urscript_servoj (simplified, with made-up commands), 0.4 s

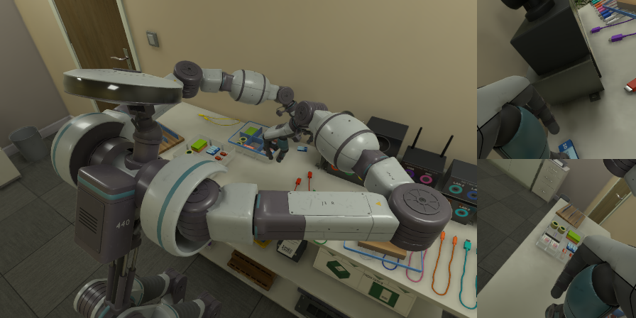R joints 119 65 -89 123 112 -60 -37, 551 -158 204, 1 0 -100, 0 100 0, 2, tips 21 42 153, 24 74 155, 9 54 93. L joints 122 10 -116 61 131 -38 -39, 879 -140 70, 0 -1 -100, -33 94 -1, 17, tips 22 -32 153, 23 -84 154, 9 -55 93. Torso joints 430. Base. Camera -226 -562 943, 61 46 -65, 57 -82 -5
right: servoj([2.0757, 1.1346, -1.5544, 2.1519, 1.9611, -1.0537, -0.6504])
right: rq_move(250)
right: set_thumb([0.021, 0.042, 0.153])
right: set_index([0.024, 0.074, 0.155])
right: set_middle([0.009, 0.054, 0.093])
left: servoj([2.1330, 0.1692, -2.0313, 1.0563, 2.2906, -0.6597, -0.6779])
left: rq_move(218)
left: set_thumb([0.022, -0.032, 0.153])
left: set_index([0.023, -0.084, 0.154])
left: set_middle([0.009, -0.055, 0.093])
set_torso([0.430])
set_base([0.000, 0.000, 0.0000])

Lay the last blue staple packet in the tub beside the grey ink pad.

right: set_thumb([0.021, 0.041, 0.153])
left: servoj([2.0906, 0.1623, -2.0309, 1.0394, 2.2610, -0.6299, -0.6671])
left: set_thumb([0.021, -0.031, 0.153])
left: set_middle([0.008, -0.055, 0.093])
set_base([0.000, 0.000, -0.0002])
